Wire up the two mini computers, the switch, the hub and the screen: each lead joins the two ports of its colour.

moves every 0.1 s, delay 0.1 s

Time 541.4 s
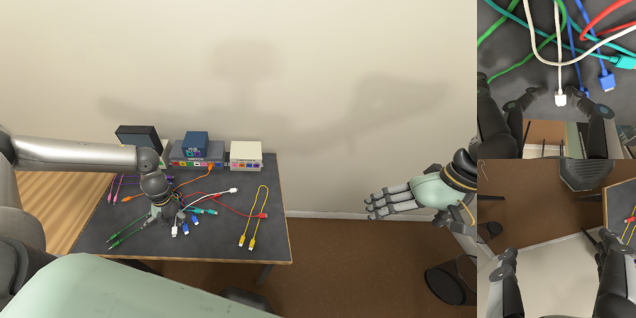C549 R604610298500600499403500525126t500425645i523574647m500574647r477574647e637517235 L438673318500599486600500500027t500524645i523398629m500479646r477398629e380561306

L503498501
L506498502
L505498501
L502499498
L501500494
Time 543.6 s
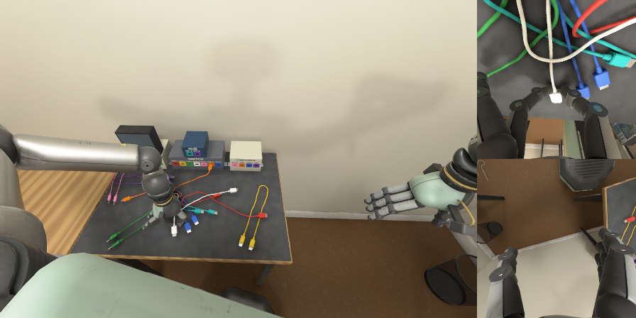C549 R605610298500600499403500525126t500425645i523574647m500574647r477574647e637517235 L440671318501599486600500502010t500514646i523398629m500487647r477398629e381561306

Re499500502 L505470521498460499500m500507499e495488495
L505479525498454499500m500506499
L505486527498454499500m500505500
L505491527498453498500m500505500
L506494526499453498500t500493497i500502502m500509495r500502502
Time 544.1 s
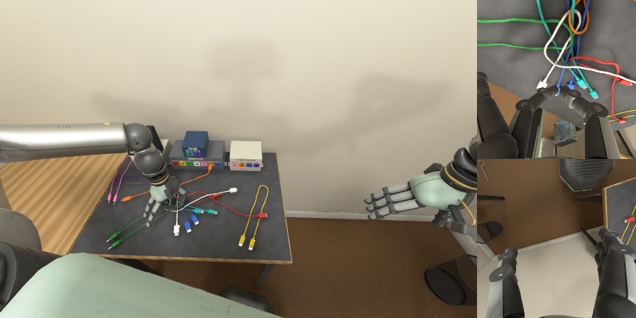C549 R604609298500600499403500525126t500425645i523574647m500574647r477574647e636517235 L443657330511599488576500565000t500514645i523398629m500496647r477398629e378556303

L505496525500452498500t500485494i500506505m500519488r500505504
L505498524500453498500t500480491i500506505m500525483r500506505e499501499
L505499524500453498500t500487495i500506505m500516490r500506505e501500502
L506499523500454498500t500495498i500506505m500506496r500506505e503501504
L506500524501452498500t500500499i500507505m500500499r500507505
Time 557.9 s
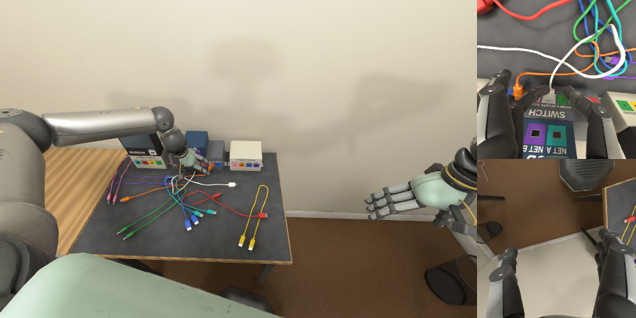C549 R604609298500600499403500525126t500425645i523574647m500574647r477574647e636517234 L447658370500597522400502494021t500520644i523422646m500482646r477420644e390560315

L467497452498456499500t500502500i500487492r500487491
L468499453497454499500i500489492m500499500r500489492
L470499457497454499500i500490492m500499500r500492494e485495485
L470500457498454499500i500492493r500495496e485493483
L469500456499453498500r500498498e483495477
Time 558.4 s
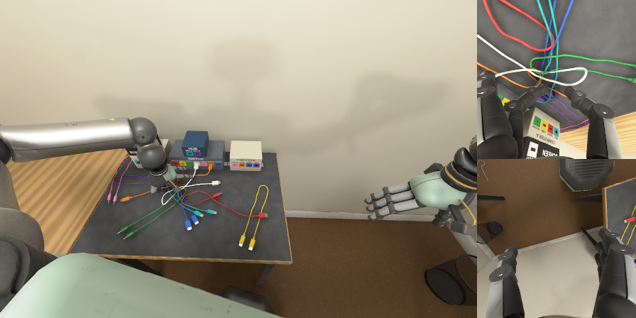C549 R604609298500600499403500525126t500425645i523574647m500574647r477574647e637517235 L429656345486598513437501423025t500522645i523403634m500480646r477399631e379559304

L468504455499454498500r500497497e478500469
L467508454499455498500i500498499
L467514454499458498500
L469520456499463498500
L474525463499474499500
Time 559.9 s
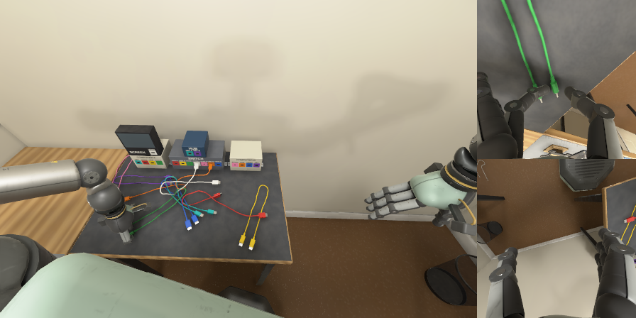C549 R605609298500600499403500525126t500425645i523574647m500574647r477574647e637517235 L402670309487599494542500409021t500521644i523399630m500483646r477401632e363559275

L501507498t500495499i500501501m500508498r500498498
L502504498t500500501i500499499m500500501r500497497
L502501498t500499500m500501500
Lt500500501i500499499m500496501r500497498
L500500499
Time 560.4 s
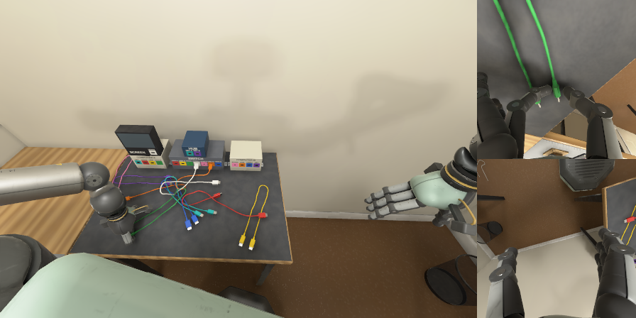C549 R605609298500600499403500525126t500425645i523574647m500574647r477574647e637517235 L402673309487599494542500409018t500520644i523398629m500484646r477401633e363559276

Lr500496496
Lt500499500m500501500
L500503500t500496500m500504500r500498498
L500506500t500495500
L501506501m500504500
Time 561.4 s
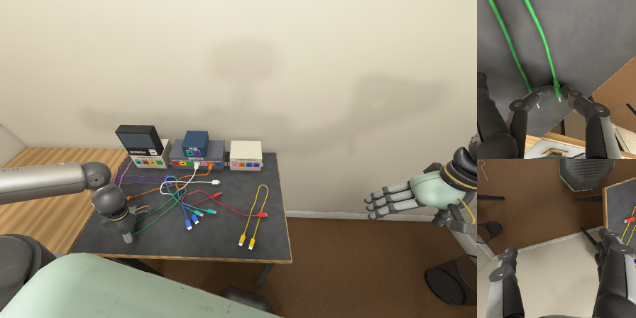C549 R605609299500600499403500525126t500425645i523574647m500574647r477574647e636517236 L403673309488599493541499409010t500516645i523398629m500488646r477397629e363560278

L502486503501501500500t500494498i500501502m500508497r500502502
L504470504501504500500t500488495i500504503m500518491r500506505
L515459513501511500500t500487494i500506505m500520489
L525457522500518501500t500486494i500506505m500521489r500506505
L528467526499519501500t500486494i500506505m500521489r500506505
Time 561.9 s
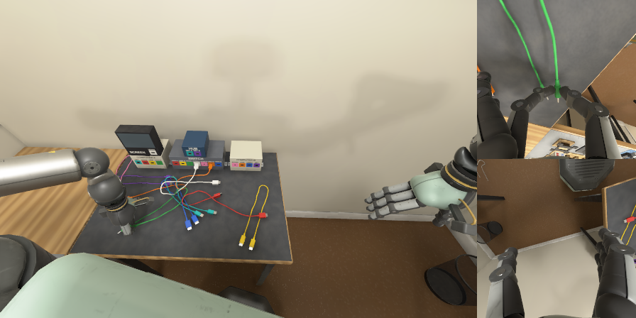C549 R605609298500600499403500525126t500425645i523574647m500574647r477574647e637517235 L408659314487599496530500405006t500514644i523402632m500491645r477402633e363558276

Re500500501 L528480524499518500500t500485494i500506505m500522489r500506505e515495535
L527484524500518500500t500486494i500507505m500520489r500507505e517490536
Re500499500 L533483527500522500500t500491497i500507504m500513494r500507504e524485541
L542485530500528500500t500495498i500507504m500509496r500505503e533477548
L545485534500531501500t500494498i500507504m500510496r500506503e538475548
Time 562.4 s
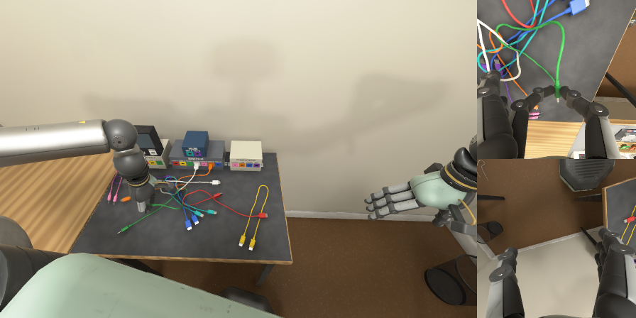C549 R605609298500600499403500525126t500425645i523574647m500574647r477574647e637517235 L425648329486599501491499400006t500514644i523412640m500490646r477412640e372554295

L546485536500533501500t500492497i500507504m500513494r500506503e541478543
L549489534500534500500t500490496i500507504m500516493e542484538
L550493531501534500500t500488495m500518491r500505503e541490533
L552501527501535500500t500487494m500521490r500505502e544495531
L553509523500534500500t500485493m500523488e545499528
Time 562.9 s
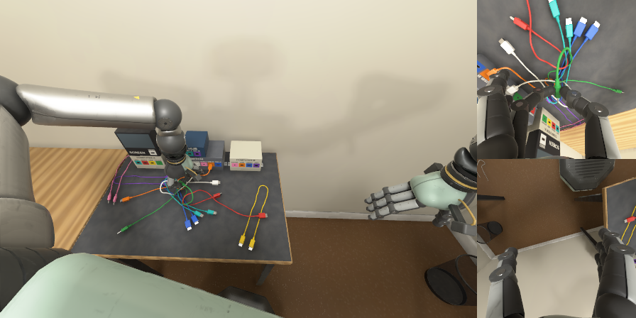C549 R604609298500600499403500525126t500425645i523574647m500574647r477574647e636517235 L451643347488599509433499426006t500514644i523420645m500490646r477419644e394544318

L548515524500534500500i500501500
L538518527501533500500
L505518526501531500500i500501500
L466517523501529500500
L444517520501526499500
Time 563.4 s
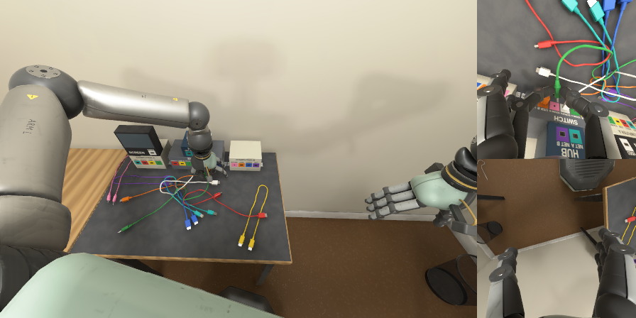C549 R604609298500600499403500525126t500425645i523574647m500574647r477574647e635517234 L466652361494599514402497478005t500514644i523422645m500491646r477422645e410546328

L442517519501523499500
L454519520501517500500e476514486
L474519520500510500500e492518496
L488514517t500487494m500521489
L497505512t500492497i500501500m500514494r500501501
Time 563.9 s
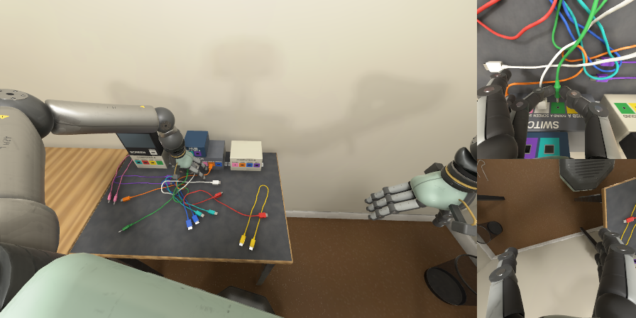C549 R605609298500600499403500525126t500425645i523574647m500574647r477574647e637517235 L444663373500599515400499510005t500514644i523422645m500491646r477422645e396553320

L501499506t500493497m500511495
L500498501501500500500t500495498m500509496
Lt500494498
Li500499500
hold
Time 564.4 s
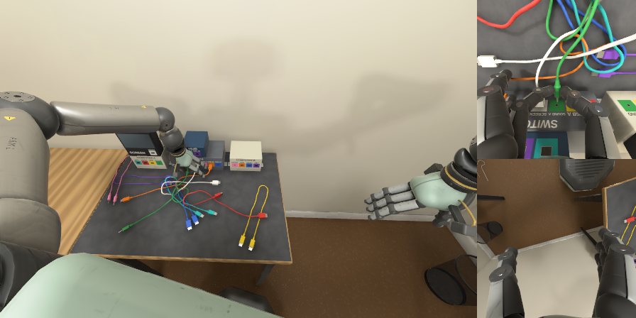C549 R604609298500600499403500525126t500425645i523574647m500574647r477574647e636517235 L444664375500599515401498510007t500514644i523423645m500490646r477423646e397554321

hold
hold
L500499499
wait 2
L500499503499502500500
L501499507498503501500r500499499
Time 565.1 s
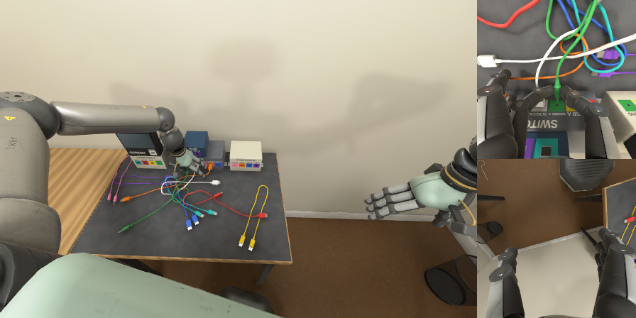C549 R604609298500600499403500525126t500425645i523574647m500574647r477574647e636517235 L444664376500599515401498510007t500514644i523422645m500490646r477423646e397554320

L501499507
L501499505
L500499505t500492497m500513495
L500499506t500490496m500515493
Lt500488495m500518491
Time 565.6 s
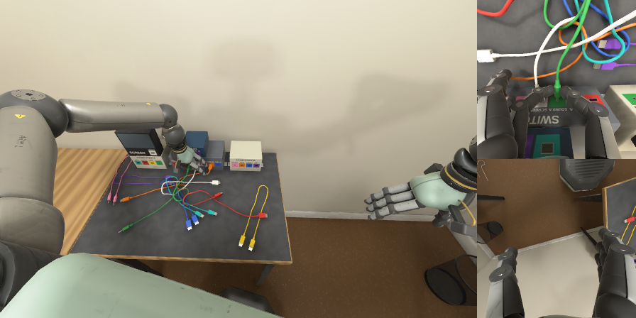C549 R604609298500600499403500525126t500425645i523574647m500574647r477574647e636517235 L444664379500599513401498513006t500514644i523423645m500490646r477423645e400554323

Lt500487494m500520490
Lt500485494m500522489
L500499501t500485493m500523488
hold
hold
L500499500t500490496i500493496m500516492r500493497
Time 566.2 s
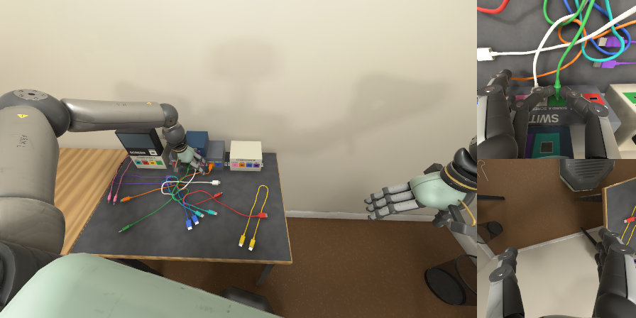C549 R604609298500600499403500525126t500425645i523574647m500574647r477574647e636517235 L444664380499599513401498513005t500514644i523423645m500491646r477422645e401554323

L500499499t500498499i500484491m500503498r500483491
Lt500504501i500481489m500494501r500481489
L501499499t500505501i500484490m500493501
Lt500505501i500484488m500493501r500484489
Li500483486m500492501r500491493
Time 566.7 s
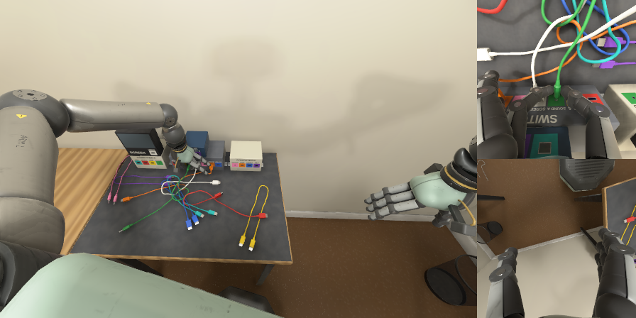C549 R605609298500600499403500525126t500425645i523574647m500574647r477574647e637517235 L444664380499599513401498513012t500517645i523407637m500488646r477405635e401554323

L501501499501500498500t500501500i500484486r500495495
L500503499501500496500i500488488m500492502r500497497
L500503499m500492502
Li500501502m500491503
Li500505505m500491503
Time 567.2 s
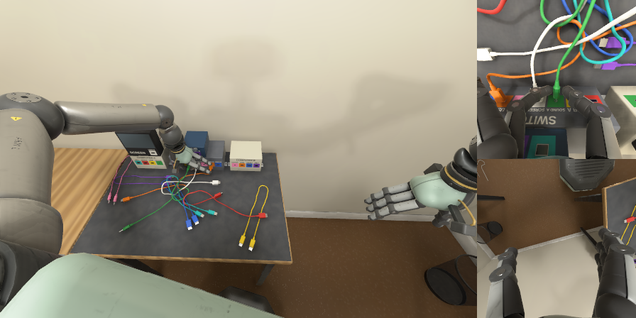C549 R604609298500600499403500525126t500425645i523574647m500574647r477574647e637517235 L443664380503599514401501513015t500519645i523391623m500486645r477398629e398555322

Li500506506m500491503
Lt500498500m500495502
L502502499t500495500m500501501
L502503499m500502501
Lt500495500m500502501
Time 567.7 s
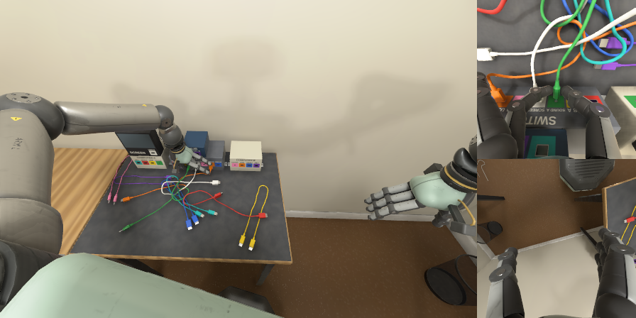C549 R604609298500600499403500525126t500425645i523574647m500574647r477574647e636517235 L444665380503599514401501513011t500516645i523397629m500488645r477398629e398555322

Lt500499500m500498501
Lt500487494i500503503m500515493r500502502
L501501500501500500500t500475486i500506505m500532480r500506505
L502500503503502500500t500468479i500506505m500542468
L502498507506504499500t500469480i500506505m500540469r500506505
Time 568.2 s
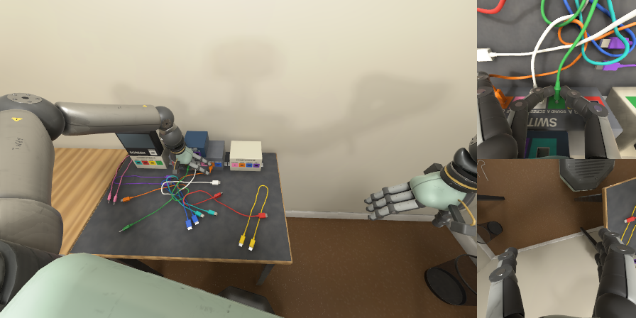C549 R604609298500600499403500525126t500425645i523574647m500574647r477574647e636517235 L444665380503599515401501513005t500513644i523401632m500491644r477401632e398556321

L502498511506504499500t500469480i500506505m500540469r500506505
L502499511504502500500t500469481i500506505r500507505
L503498513503501500500i500507505r500507505
L503498514r500506504
L502499514r500506504
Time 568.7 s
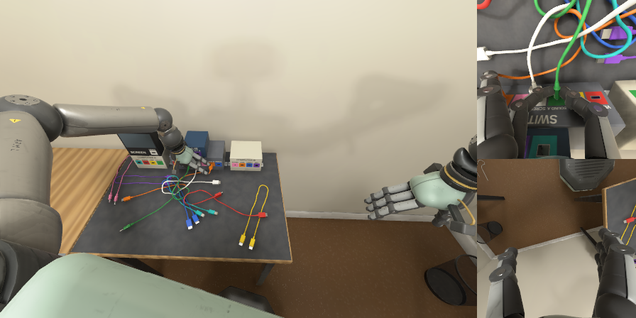C549 R605609299500600500403500525126t500425645i523574647m500574647r477574647e636517236 L444665383505598520402501518004t500512644i523408638m500491644r477410639e397556322

L502499512i500503502
L502499505i500504502m500541469
L501499499
L501499498
Li500506503
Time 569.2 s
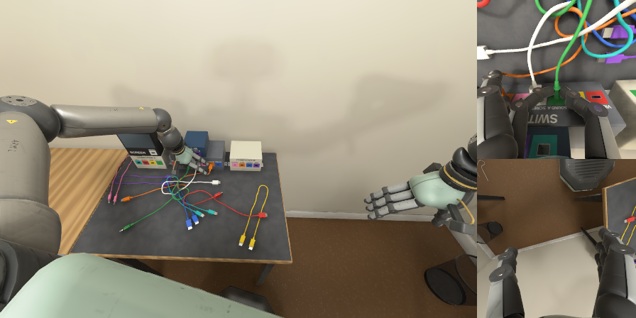C549 R605610299500600499403500525126t500425645i523574647m500574647r477574647e636517236 L444665382505598521402501518004t500512644i523412640m500491644r477415642e396556320

hold
Li500506503
Li500506503
L502499500t500468479i500506503m500543466
L502499503501501500500t500466477m500544463
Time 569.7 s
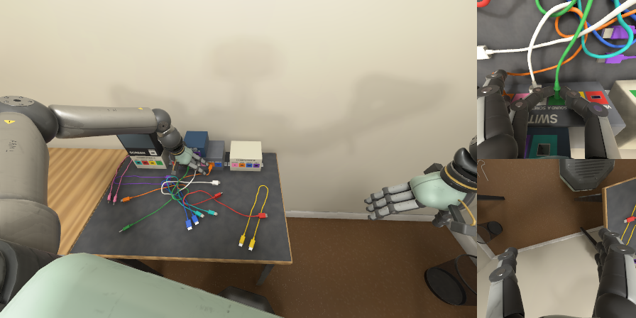C549 R604609298500600499403500525126t500425645i523574647m500574647r477574647e636517235 L444665381505598521402501518004t500512644i523418643m500491644r477415642e395556320

L502499507502502500500i500504502
L502499510503502500500m500545462
L502499512
L502499514502501500500
L502498516
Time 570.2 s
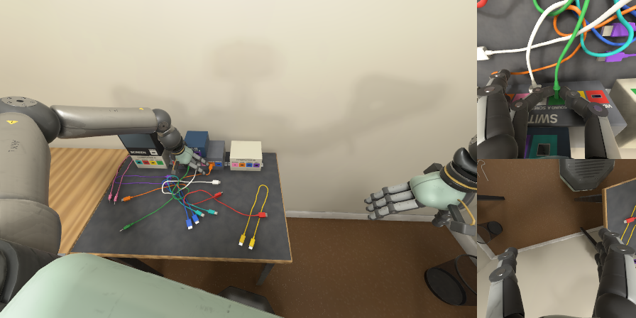C549 R605609299500600500403500525126t500425645i523574647m500574647r477574647e636517236 L444665383506598521402501520004t500512643i523421645m500491644r477415642e396557321

L502498517
L502498515
L501499507e500496501
L501499499
L501499498
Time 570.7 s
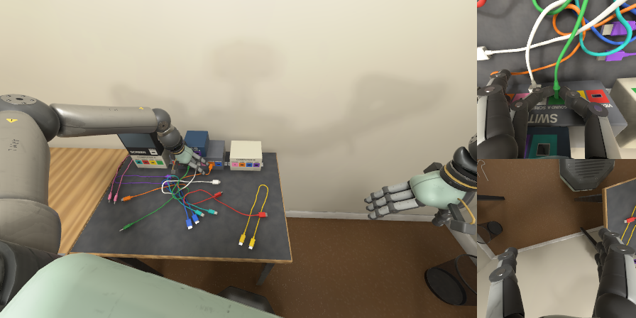C549 R605609299500600499403500525126t500425645i523574647m500574647r477574647e636517236 L444664383506597522402502520004t500512643i523421645m500491644r477415642e396555321

hold
L502499499
L502499500501500500500
Lt500467478i500501500m500545463
Lt500476486i500494497m500535476r500495497
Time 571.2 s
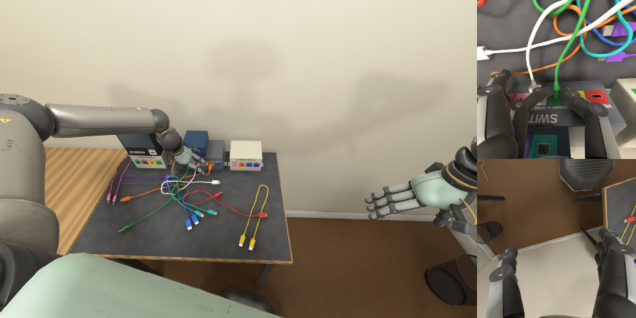C549 R604609298500600499403500525126t500425645i523574647m500574647r477574647e636517235 L444664382506597523402502520004t500512643i523422645m500491644r477415642e395555319

L501499500t500495497i500486492m500511495r500491494
L501497500t500509501i500477485m500490502r500485489
L500493500501501500500t500511501i500480486m500487502
L501483496500504500500t500511501i500487490m500485502
L505476490499510501500t500507501i500495496m500487502r500496496
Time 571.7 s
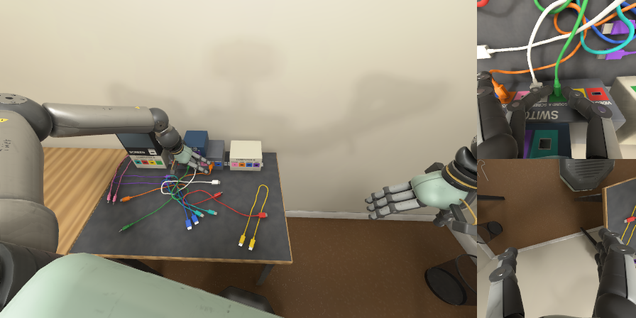C549 R604609298500600499403500525126t500425645i523574647m500574647r477574647e636517234 L444662382507597523402502521019t500520644i523400631m500483646r477401633e394554319

L517475485498524502500t500502501i500499499m500496501r500497497
L527480483497537502500m500501500
L532488484497542503500e517487511
L533496486497543504500
L533501487497544504500i500498498r500496496
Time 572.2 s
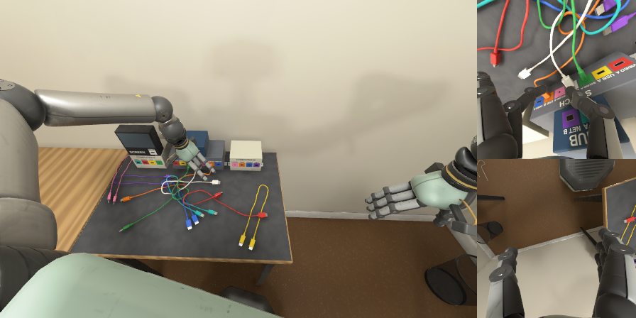C549 R604609298500600499403500525126t500425645i523574647m500574647r477574647e636517235 L456653374513598513431500572029t500524645i523399631m500477647r477401632e395548319

L532505487498544504500m500501500
L528516487499544504500
L523528489500542504500e534513517
L515533492500528503500e526519513
L508532495500515501500
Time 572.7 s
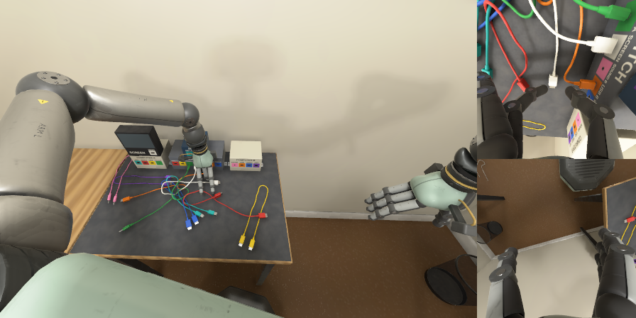C549 R604610298500600499403500525126t500425645i523574647m500574647r477574647e636517235 L471663367511599499503500600028t500523645i523399631m500478647r477401632e411549328

L502520498501506500500
L499505499501502500500
L499499498
hold
hold
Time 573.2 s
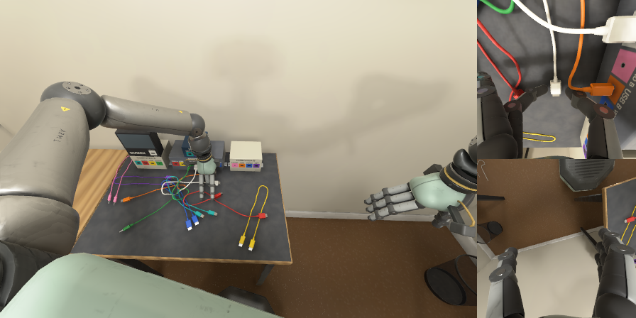C549 R604610298500600499403500525126t500425645i523574647m500574647r477574647e636517235 L473670367510599499512500599028t500523645i523399631m500478647r477401632e416554330

hold
L499504500500505500500
L499508499500510500500
L500510498500507500500e504512502
L500508498e501513501
L499504499e501507500
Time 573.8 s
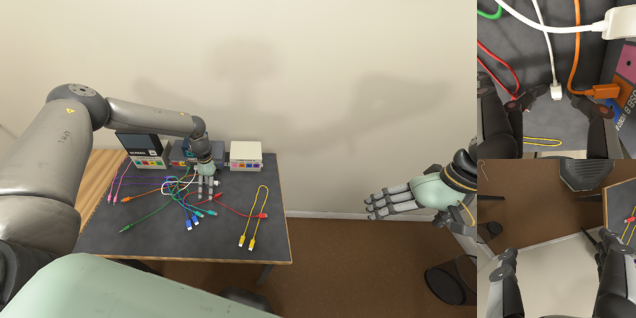C549 R604610298500600499403500525126t500425645i523574647m500574647r477574647e636517235 L473673366510599498521500598028t500523645i523399631m500478647r477401632e417556331

L499501500500500500500e502505501
Le503503501
hold
hold
L499504499t500498500i500498498m500502500r500497497
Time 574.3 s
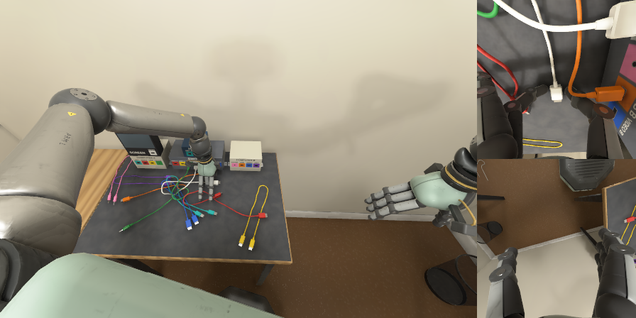C549 R604609298500600499403500525126t500425645i523574647m500574647r477574647e636517235 L473674367510599498521500598027t500523645i523399631m500478647r477401632e417558331

L498506499t500495500m500505500
L497507499
Lt500495500
L496507498t500495500m500505500
Lt500494500
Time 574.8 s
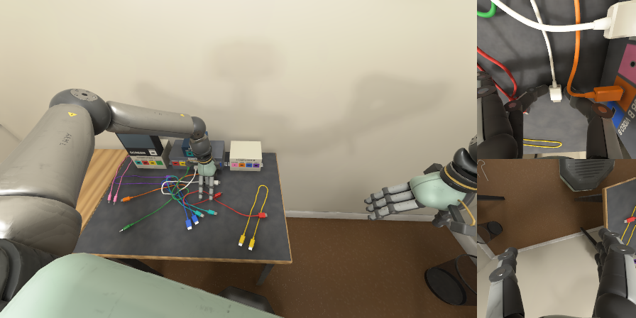C549 R604610298500600499403500525126t500425645i523574647m500574647r477574647e636517235 L473674368510599498521499598023t500521645i523400631m500480646r477401633e417558331

L496505497m500505500
L498502495t500494500
L509495491t500498499m500501500
L525489487499501500500t500492497i500499499m500510496r500498498
L544488485500504500500t500487494i500502502m500520491r500501501
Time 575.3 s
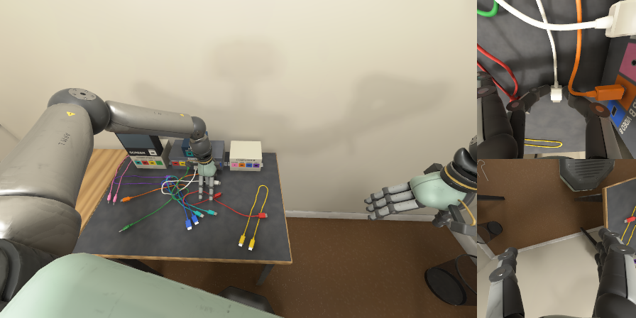C549 R604609298500600499403500525126t500425645i523574647m500574647r477574647e636517235 L474673366510599498521500598018t500518646i523400631m500483647r477401633e417557331

L555493481500506500500t500483492i500505504m500526487r500504503
L560498479500507500500t500484493i500507505m500525488r500505504
L557500480500507500500i500507505r500506504e547504507
L549503482500505500500i500507505r500506504e544504504
L536506487500502500500i500507504
